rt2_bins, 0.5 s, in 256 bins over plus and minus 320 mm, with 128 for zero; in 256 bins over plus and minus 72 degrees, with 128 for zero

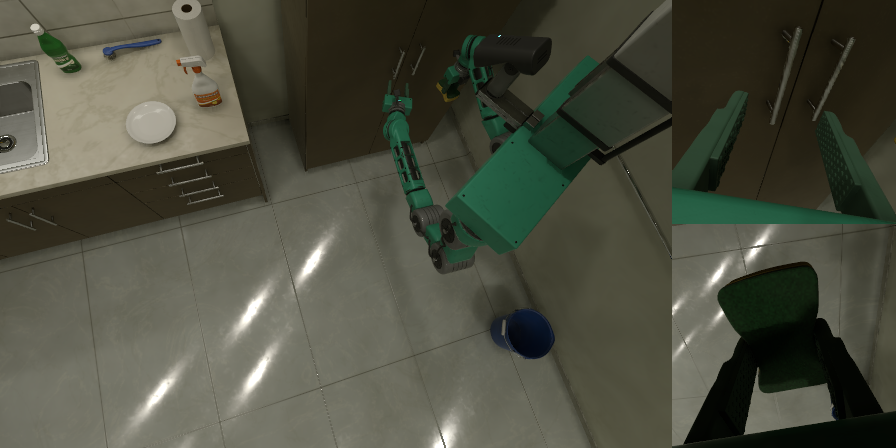R 385 -371 119, 0 0 -100, -37 -93 0, 46. L 541 -194 160, 60 -79 -15, -80 -60 0, 60. Base. Camera 137 742 1392, 13 -25 -96, -71 -69 9

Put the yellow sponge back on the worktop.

0 128 128 128 128 128 128 148 128 128 128 128 128 128 108 144 150 141
